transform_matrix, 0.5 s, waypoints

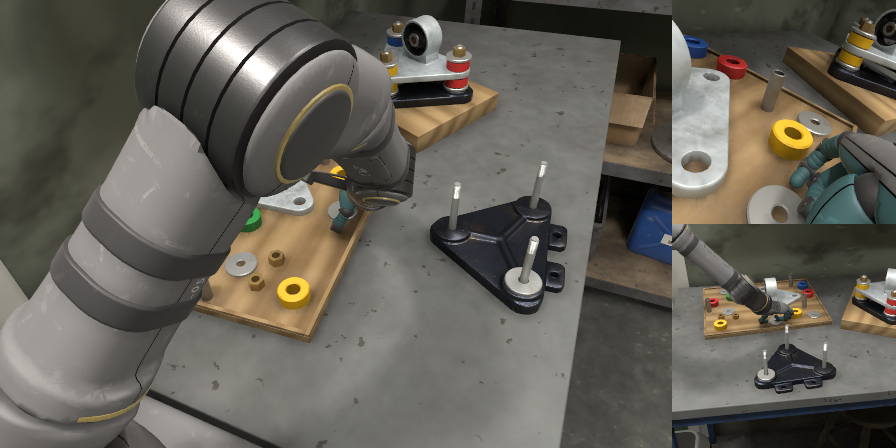R 532 14 12, -5 41 -91, 99 13 0, 32, tips 13 9 91, 13 70 91, 5 37 62. Base. Camera 12 -246 516, 66 34 -67, 41 -91 -6
matrix: -0.118 0.992 -0.053 0.532 0.905 0.130 0.405 0.014 0.409 0.000 -0.913 0.012; gripper: 0.032; thumb: 0.013 0.009 0.091; index: 0.013 0.070 0.091; middle: 0.005 0.037 0.062
base: 0.000 0.000 0.000

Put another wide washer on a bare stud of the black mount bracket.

matrix: -0.119 0.992 -0.053 0.532 0.905 0.130 0.405 0.013 0.408 0.000 -0.913 0.011; gripper: 0.022; thumb: 0.014 0.016 0.091; index: 0.014 0.062 0.092
